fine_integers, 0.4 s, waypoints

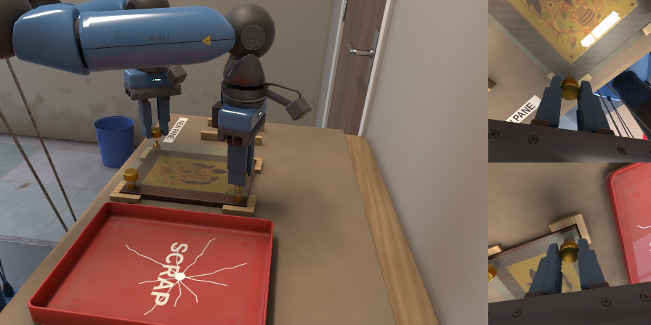R 570 -70 83, 0 0 -100, -19 -98 0, 24. L 382 68 83, 0 0 -100, -81 -59 0, 23. Base. Camera 622 -622 401, -8 88 -47, 99 11 5
56962,-7034,8291,31274,-2959,20,2391,38193,6815,8296,28022,-14160,55,2337,0,0,0

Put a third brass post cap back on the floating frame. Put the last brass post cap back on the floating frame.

56881,-6990,8051,31272,-2967,10,1546,38126,6854,8024,28021,-14160,52,1526,-8,14,1
